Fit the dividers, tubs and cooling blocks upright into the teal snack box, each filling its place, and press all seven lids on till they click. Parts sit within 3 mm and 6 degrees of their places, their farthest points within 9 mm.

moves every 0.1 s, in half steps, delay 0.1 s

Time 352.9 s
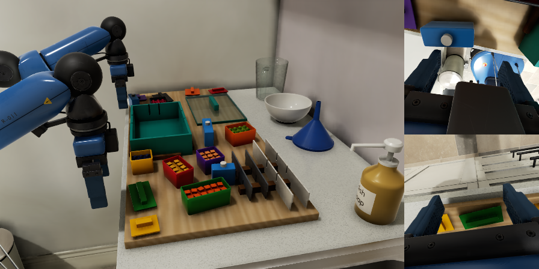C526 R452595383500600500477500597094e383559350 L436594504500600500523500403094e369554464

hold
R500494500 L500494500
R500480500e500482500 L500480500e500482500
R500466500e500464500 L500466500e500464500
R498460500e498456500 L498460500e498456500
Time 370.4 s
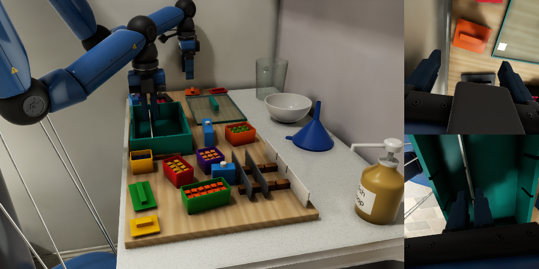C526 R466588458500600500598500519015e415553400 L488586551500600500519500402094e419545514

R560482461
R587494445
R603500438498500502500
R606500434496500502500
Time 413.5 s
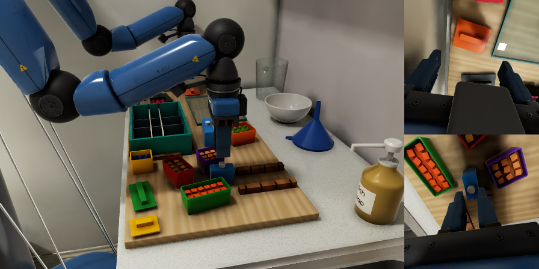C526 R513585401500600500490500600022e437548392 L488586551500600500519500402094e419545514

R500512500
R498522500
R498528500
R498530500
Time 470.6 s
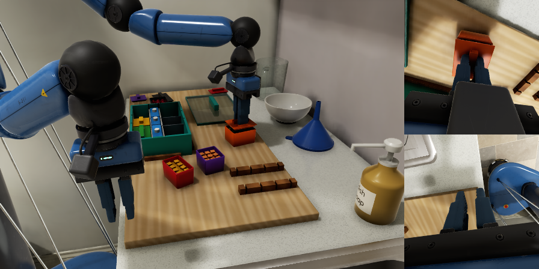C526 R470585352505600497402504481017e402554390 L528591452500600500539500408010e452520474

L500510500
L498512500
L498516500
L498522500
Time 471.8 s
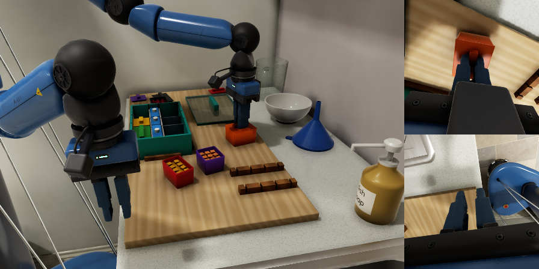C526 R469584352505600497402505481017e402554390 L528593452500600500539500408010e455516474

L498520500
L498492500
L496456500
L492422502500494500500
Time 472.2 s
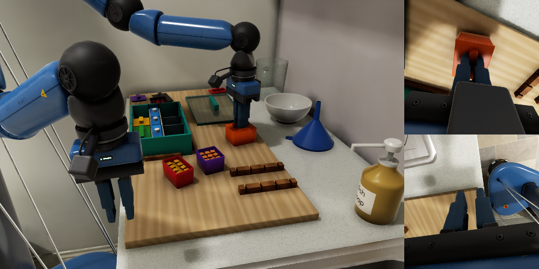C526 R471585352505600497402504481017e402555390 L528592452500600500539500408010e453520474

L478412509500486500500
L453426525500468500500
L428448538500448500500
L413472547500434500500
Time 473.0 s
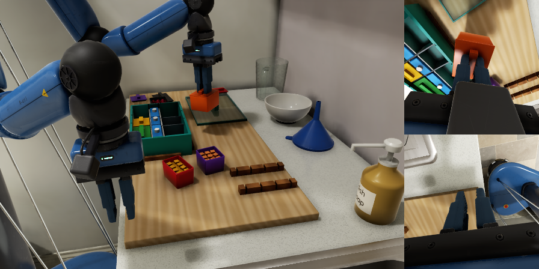C526 R471585352504600497402504481017e402554390 L501573467506600498590493456010e428542484

L395508552491428490500
L408508545492434494500
L428510538494446496500
L455508525496464500500
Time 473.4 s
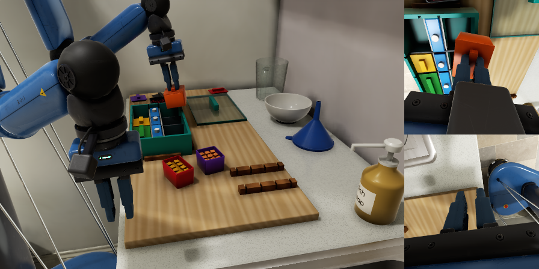C526 R470584352505600497402504481017e402554390 L480575477516599497599484506010e403552491

L477504513498480500500
hold
hold
hold
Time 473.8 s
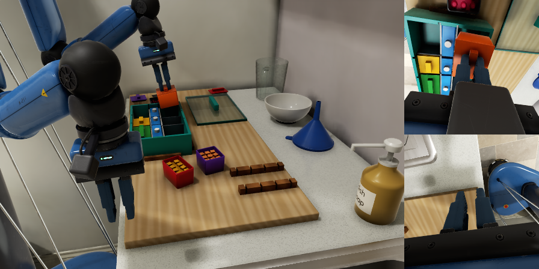C526 R470585352505600497402504481017e402554390 L475576480516599498597484519010e395554493

hold
L498502500500500502500
L500508500
L502518500500500506500
L504528500501500510500
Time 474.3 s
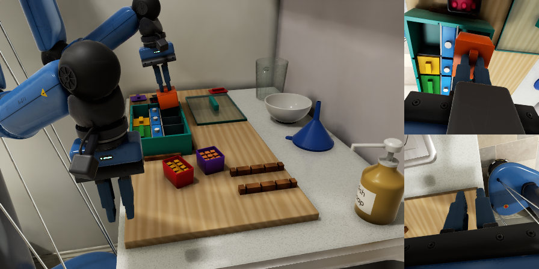C526 R470585352505600497402504481017e402554390 L475577480515599498597486519010e395554493

L506530500501500512500
L506530500503500512500
L506530500503500512500
L504532500501500512500
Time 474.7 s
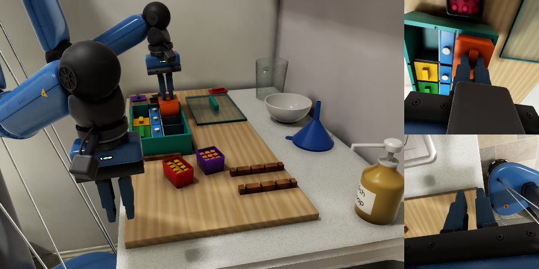C526 R470585352505600497402504481017e402554390 L476584480505600499598495519010e399553492

L502530500500500508500
L500528500
L500522500
L500516500500500500500
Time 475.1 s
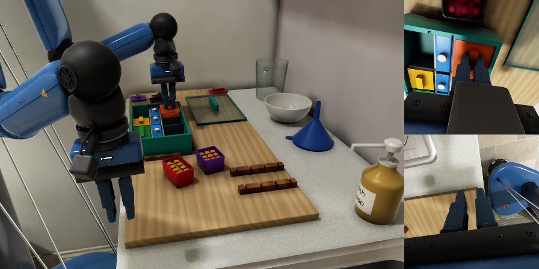C526 R470585352505600497402504481017e402554390 L477591480500600500598500519010e400553492

L500510500
hold
hold
L500500500
hold
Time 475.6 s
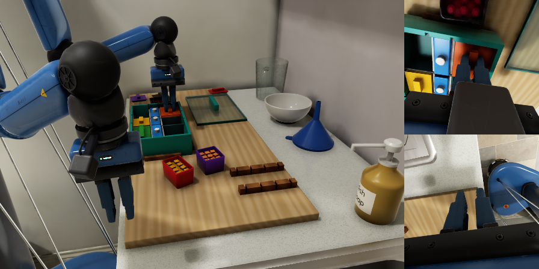C526 R470585352505600497402504481017e402554390 L477592480500600500598500519010e400553492

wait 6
L500500500500500500510
L500500500500500500507
hold
hold
hold
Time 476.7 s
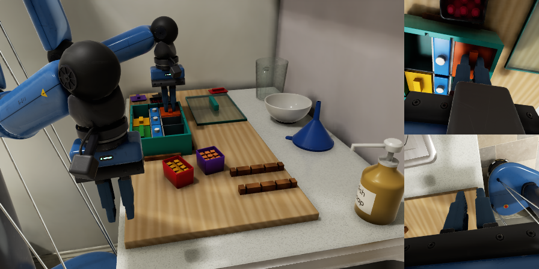C526 R470585352505600497402504481017e402554390 L477592480500600500598500519010e400553492

hold
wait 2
L498492500
L498482500
L496468504500500496500
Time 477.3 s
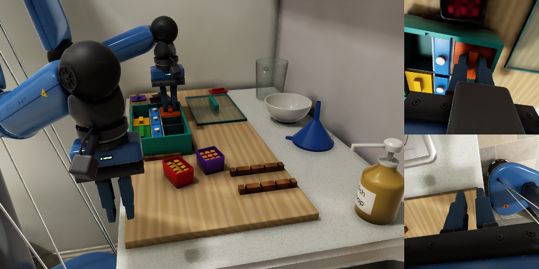C526 R470585352505600497402504481017e402554390 L477592480500600500598500519017e400553492

L491460515500500492512
L474470542500498492500
L456486571500494494500
L441500593500494498500
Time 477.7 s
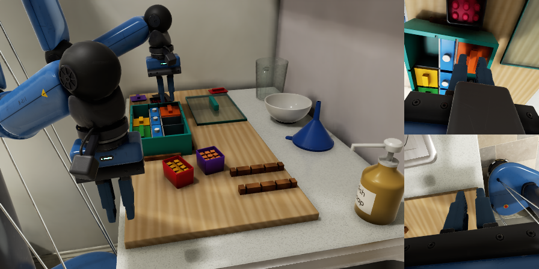C526 R470585352505600497402504481017e402554390 L474585484505600500598495520017e397554493

L432510606502494502500
L430518612502492506500
L430524612501492510500
L432530610500494508500
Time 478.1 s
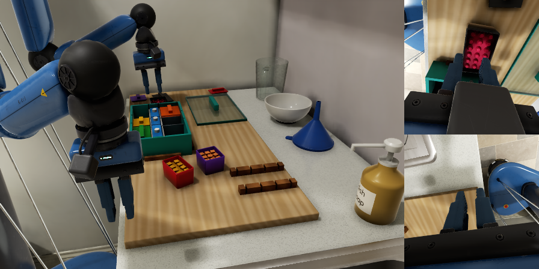C526 R470585352505600497402504481017e402554390 L460586507504600500597496525029e383554494

L432532608500494506500
L439526596502494502500
L450520579502494502500
L469512552
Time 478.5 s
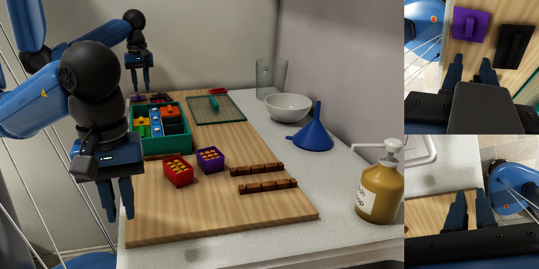C526 R470585352505600497402504481017e402554390 L446592529501600499595500530029e379554491

L486504527
L495502510
hold
hold
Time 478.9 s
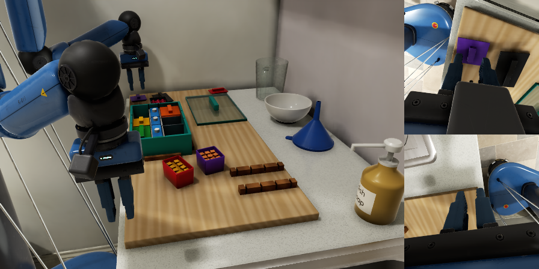C526 R470585352505600497402504481017e402554390 L441594537500600499595500531029e379554491

hold
L500504500
L502510500
L502522500
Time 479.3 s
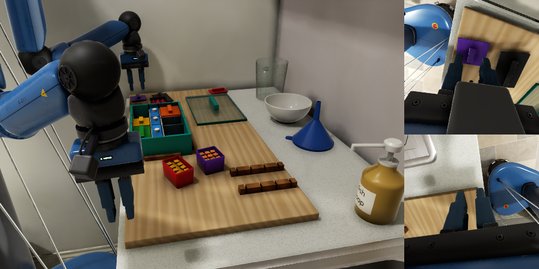C526 R470585352505600497402504481017e402554390 L441594537500600500595500531029e379554491

L500532500
L500532498
L500526498
L500516500
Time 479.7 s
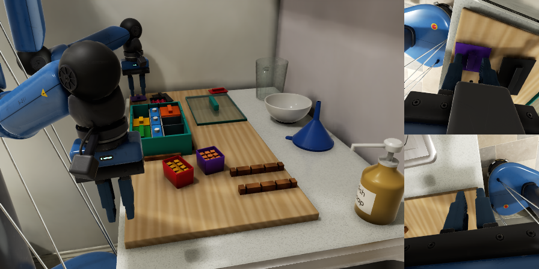C526 R470585352505600497402504481017e402554390 L441600537500600500595500531029e378554490

L500506500
L500502500
hold
L498502500500500500471
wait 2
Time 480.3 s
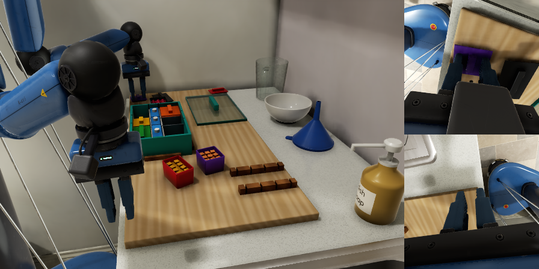C526 R470585352505600497402504481017e402554390 L442602537500600500595500531029e378554490

hold
hold
hold
hold
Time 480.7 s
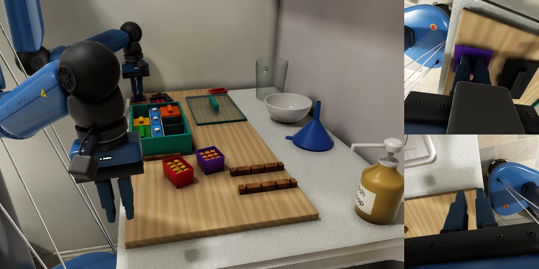C526 R470585352505600497402504481017e402554390 L441602537500600500595500531010e378554490

hold
L500494502
L500482500
L502456500
L504434496
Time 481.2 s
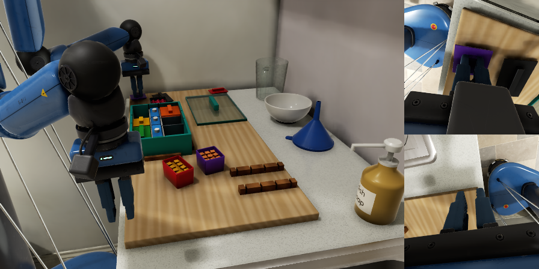C526 R470585352505600497402504481017e402554390 L441600537500600500595500531010e378554490

L511426479504506496500
L522430459507514490500
L536450430505526490500
L549472407502534492500
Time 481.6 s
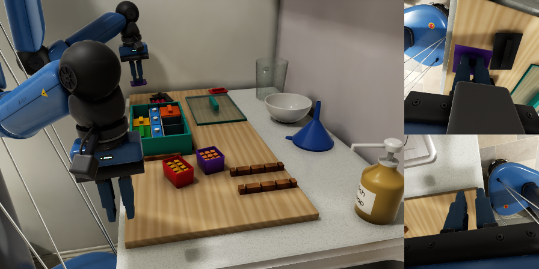C526 R470585352505600497402504481017e402554390 L445584530505600504597494524010e378554491

L556488397500536496500
L558496395498538498500
L560500394498538498500
L560502392498538498500
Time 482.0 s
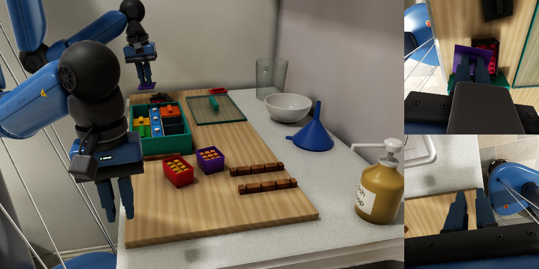C526 R470585352505600497402504481017e402554390 L457582508509600502600492496010e379554493

L560502392498538500500
L560500392498538500500
L560500392498538502500
L560500392500540504500
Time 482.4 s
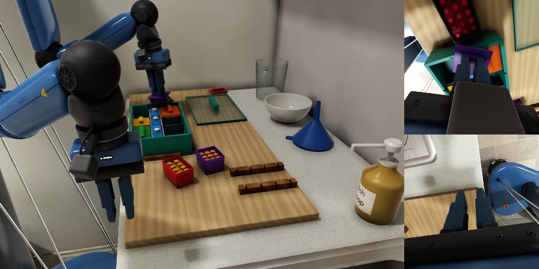C526 R470585352505600497402504481017e402554390 L470582484509600500594492468010e390554494

L560500392500540504500
L560500392500538506500
L560500392503538510500
L560500392503538510500
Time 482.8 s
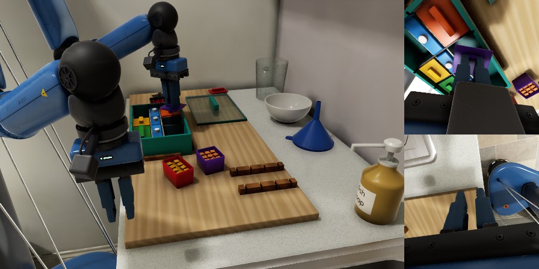C526 R470585352505600497402504481017e402554390 L483582460504600499581497441010e407551487

L562502392500538506500
L560506392500538500500
L558508395500538498500
L556508399498538500500
